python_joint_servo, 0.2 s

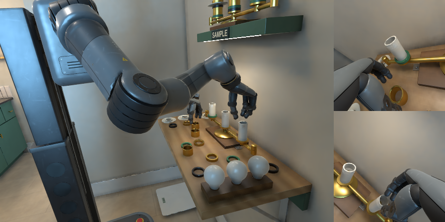R joints 16 53 -34 116 26 -67 48, 562 -231 161, -1 0 -100, 100 5 -1, 21, tips 17 28 124, 25 66 125, 6 65 125, -13 40 67. L joints 14 9 -49 90 -22 -91 90, 513 55 56, 2 -1 -100, -79 -61 -2, 62, tips 16 -7 124, 27 -86 125, 6 -86 124, -13 -40 67. Torso joints 778. Base. Camera 124 -769 421, 26 91 -33, 95 -31 -9
right.servo_j([0.277, 0.932, -0.599, 2.026, 0.459, -1.162, 0.835])
right.gripper.move(0.021)
right.move_thumb(0.017, 0.028, 0.124)
right.move_index(0.025, 0.066, 0.125)
right.move_middle(0.006, 0.065, 0.125)
right.move_ring(-0.013, 0.040, 0.067)
left.servo_j([0.248, 0.154, -0.855, 1.577, -0.377, -1.591, 1.564])
left.gripper.move(0.062)
left.move_thumb(0.016, -0.007, 0.124)
left.move_index(0.027, -0.086, 0.125)
left.move_middle(0.006, -0.086, 0.124)
left.move_ring(-0.013, -0.040, 0.067)
torso.move(0.778)
base.move(0.000, 0.000, 0.000)

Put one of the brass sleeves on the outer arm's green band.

right.servo_j([0.278, 0.932, -0.599, 2.027, 0.459, -1.164, 0.835])
right.gripper.move(0.020)
right.move_middle(0.006, 0.065, 0.124)
left.servo_j([0.261, 0.177, -0.888, 1.553, -0.351, -1.573, 1.606])
left.gripper.move(0.040)
left.move_thumb(0.017, -0.020, 0.124)
left.move_index(0.026, -0.074, 0.125)
left.move_middle(0.006, -0.074, 0.124)
